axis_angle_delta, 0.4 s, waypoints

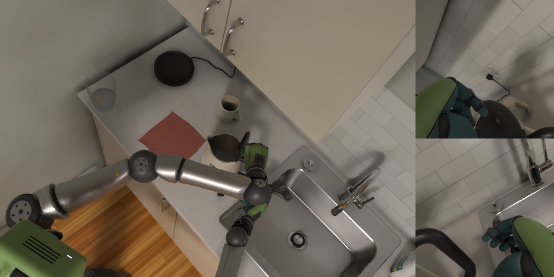R 754 94 112, 24 87 -43, 96 -26 0, 76, tips 15 2 125, 21 93 126, 4 92 126, -13 93 121, -28 92 108. L 736 149 317, 7 45 -89, -64 -67 -38, 19, tips 15 -23 125, 15 -71 125, 7 -43 74, -9 -40 66, -21 -39 59. Camera 246 -233 1530, 28 36 -89, 90 -42 11

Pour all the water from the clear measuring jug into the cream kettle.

right position: -5.2 -5.6 2.1; rotation: 0.46 0.14 0.88 0.3; gripper: 8.0; thumb: 0.0 -0.2 0.0; index: 0.0 0.2 0.0; middle: 0.0 0.2 0.0; ring: 0.0 0.2 0.0; little: 0.0 0.4 -0.1
left position: -4.1 -1.4 2.1; rotation: -0.71 -0.71 -0.02 17.5; thumb: 0.0 0.0 0.0; index: 0.0 0.0 0.0; middle: 0.0 0.0 -0.1; ring: 0.0 0.1 -0.1; little: 0.1 0.0 -0.1
